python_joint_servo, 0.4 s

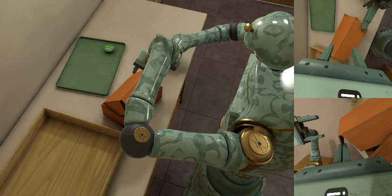R joints 46 44 -53 107 -60 45 -24, 449 -30 163, 6 100 -7, 45 -9 -89, 2. L joints 113 31 -86 115 -127 102 -33, 474 62 265, 40 -15 -90, -92 -9 -39, 58. Torso joints 321. Base. Camera 180 672 1071, 24 -53 -82, -91 -42 0
right.servo_j([0.804, 0.764, -0.928, 1.871, -1.046, 0.777, -0.413])
right.gripper.move(0.002)
left.servo_j([1.972, 0.539, -1.493, 2.007, -2.221, 1.777, -0.572])
left.gripper.move(0.058)
torso.move(0.321)
base.move(0.000, 0.000, 0.000)

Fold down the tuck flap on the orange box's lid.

right.servo_j([0.784, 0.756, -0.919, 1.866, -1.105, 0.767, -0.572])
right.gripper.move(0.000)
left.servo_j([1.973, 0.458, -1.577, 1.999, -2.232, 1.758, -0.712])
